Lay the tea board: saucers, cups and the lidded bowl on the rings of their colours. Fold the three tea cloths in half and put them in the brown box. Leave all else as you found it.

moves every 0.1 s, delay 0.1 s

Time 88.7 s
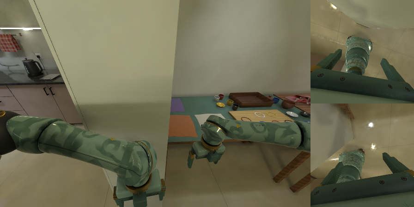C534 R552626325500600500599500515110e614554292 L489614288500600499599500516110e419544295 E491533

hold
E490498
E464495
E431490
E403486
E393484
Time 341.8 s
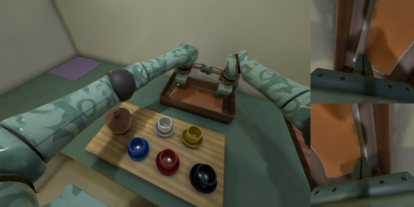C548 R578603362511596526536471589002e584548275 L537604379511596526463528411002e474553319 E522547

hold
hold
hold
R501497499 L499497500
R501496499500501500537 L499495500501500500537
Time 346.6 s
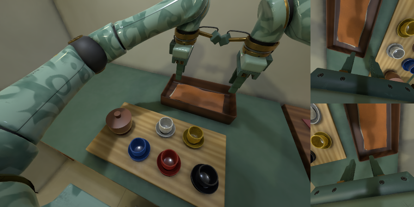C548 R567565332503600508538491592039e601524266 L524565350503600509462510408039e457534327 E522547

B499541500
B498550499
B498557499
B498562500
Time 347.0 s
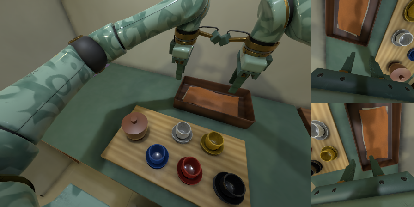C548 R567565332503600508538491592039e603524265 L524566350503600509462510408039e459534326 E522547

B498565500
B498565500
B498563500
B498559500
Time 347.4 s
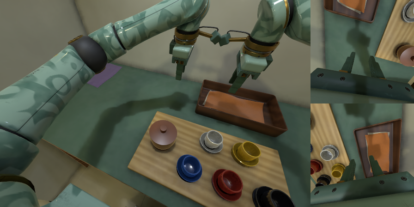C548 R567565332504600508538491592039e601524266 L524566350504600509462510408039e457534327 E522547

B498554500
B498546500
B499536500
B499526500
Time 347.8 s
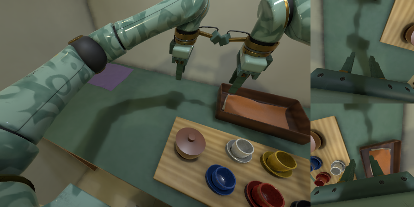C548 R567565332504600508538491592039e603524265 L525566350504600509462510408039e459534326 E522547

B500514500
hold
hold
hold
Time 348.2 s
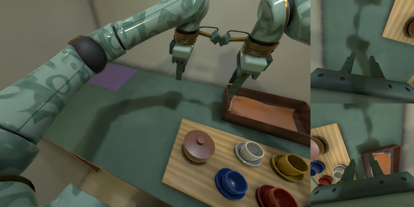C548 R567565332504600508538491592039e601524266 L524566350504600509462510408039e457534327 E522547

hold
hold
hold
hold
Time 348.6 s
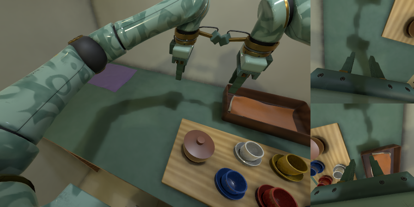C548 R567565332504600508538491592039e601524266 L524565350504600509462510408039e457534327 E522547

hold
hold
L492502503500498500500
L483505507500496500500
L473509512499493500500
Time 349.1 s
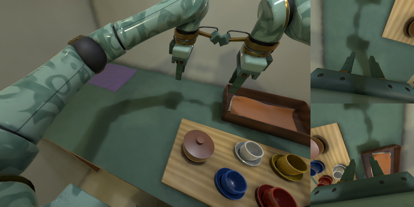C548 R567565332503600508538491592039e600524266 L523566350504600509463510408039e456534327 E522547

L467511515499492500500
L461513517498490500500
L457514519498489500500
L455515520498489500500
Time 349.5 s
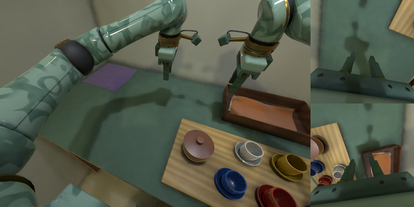C548 R567565332503600508538491592039e601524266 L511570357503600508474508404039e444537328 E522547

L455516520499489500500e469514497
L455515520499488500500e471514496
L455515520499488500500
L455515521499488500500
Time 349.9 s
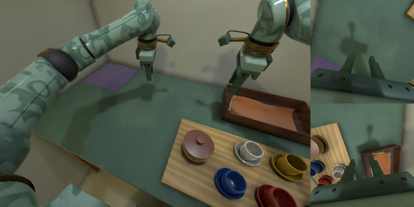C548 R567565332503600508538491592039e601524266 L492577365502600506490506401039e431543327 E522547

L455516520498489501500
L456515520498489501500
L456515520499489500500
L455515521499488500500
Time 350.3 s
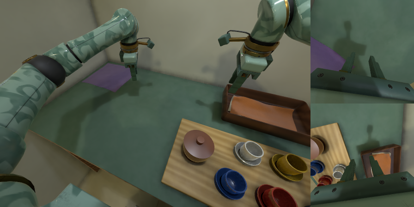C548 R567565332504600508538491592039e601524266 L474584374501600503506503400039e421546325 E522547

L455515520499488500500
L455515520499489500500
L456515520499489500500
L459515519499489501500
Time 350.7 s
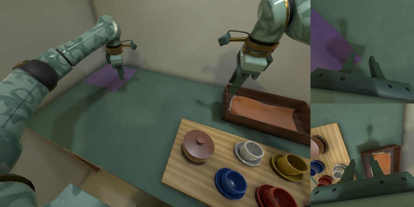C548 R567565332504600508538491592039e601524266 L457589382501600502521502402039e415548323 E522547

L464516516499490501500
L474519512500493500500
L484522509
L493523506501499501500
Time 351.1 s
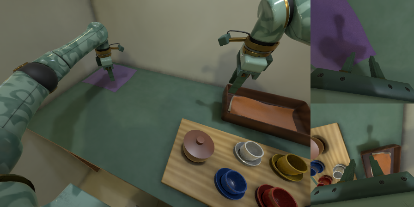C548 R567565332504600508538491592039e601524266 L440598390500600499536499407039e415550322 E522547

L497522504
L499518502
L499513501
L500507500
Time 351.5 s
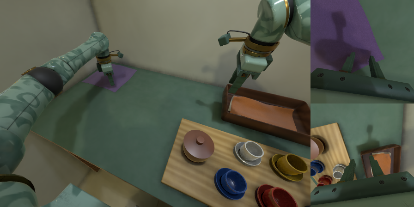C548 R567565332504600508538491592039e601524266 L438607392500600500537500407039e418553322 E522547

hold
hold
hold
hold
L500500500
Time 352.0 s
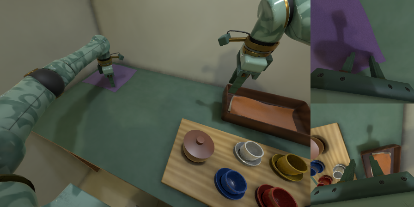C548 R567565332504600508538491592039e601524266 L438609392500600500537500407039e418554322 E522547

L500501500
L500501500
L500502499
hold
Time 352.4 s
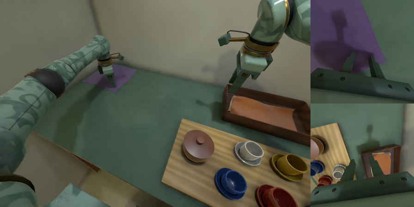C548 R567565332504600508538491592039e601524266 L438609392500600500537500407039e418554322 E522547

L500501498
L502501494
L505502488
L507502482
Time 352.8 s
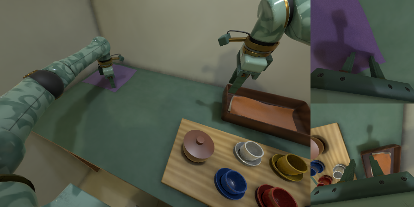C548 R567565332504600508538491592039e601524266 L438610391500600500537501407039e417555322 E522547

L509502478
L511502476
L512502475
L511502475499500499500
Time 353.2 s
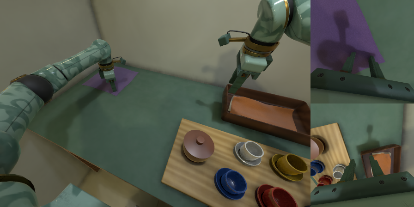C548 R567565332503600508538491592039e601524266 L442610382499600501537501407039e410557318 E522547

L511502475
L511502475
L511502474
L511502474
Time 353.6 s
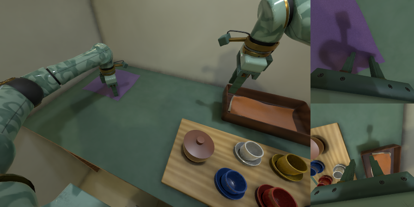C548 R567565332503600508538491592039e601524266 L446610373500600501537501407039e403557315 E522547

L511502475
L511502475
L512502475
L511502475
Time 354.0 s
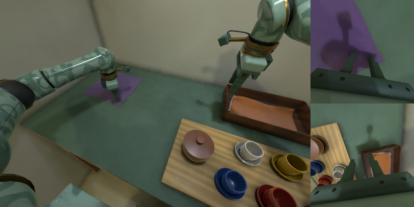C548 R567565332504600508538491592039e601524266 L450610363500600501537501407039e399556312 E522547

L511502475
L511502474
L511502474
L511502475
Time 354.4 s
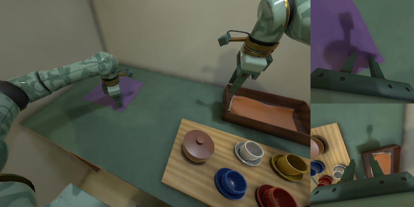C548 R567565332504600508538491592039e601524266 L454610353500600501537501407039e396556311 E522547

L511502475
L511502475
L511502474
L512502474
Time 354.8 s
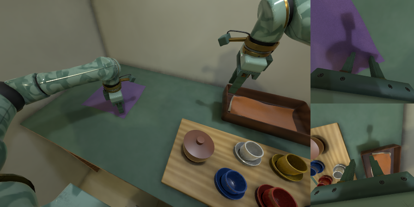C548 R567565332504600508538491592039e601524266 L459610344500600501537501407039e395556309 E522547

L512502474
L511502475
L511502475
L511502474
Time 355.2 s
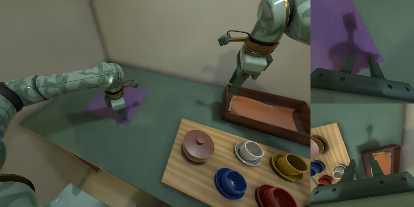C548 R567565332504600508538491592039e601524266 L463610334500600501537501407039e395556309 E522547

L512501474
L512501474
L511502475
L511501475
